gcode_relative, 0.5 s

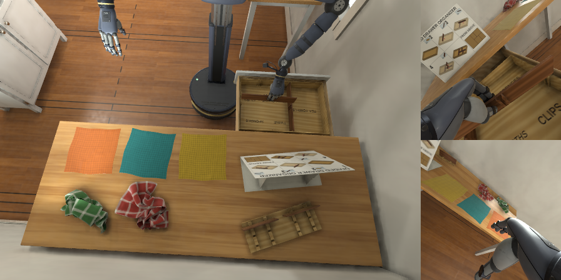R 416 -447 497, 0 0 -100, 100 0 0, 96, tips 15 -12 123, 21 106 124, 4 106 125, -13 107 122, -28 104 102. L 433 336 138, 8 -3 -100, -99 12 -9, 0, tips 15 -38 124, 23 -54 125, 6 -52 125, -10 -43 56, -22 -42 51. Base. Camera 1077 -8 1202, -30 -1 -95, -6 100 1

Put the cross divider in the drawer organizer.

T2 G91 G1 X4.9 Y3.7 Z-11.3 A-0.5 B0.6 C1.8 S0.0
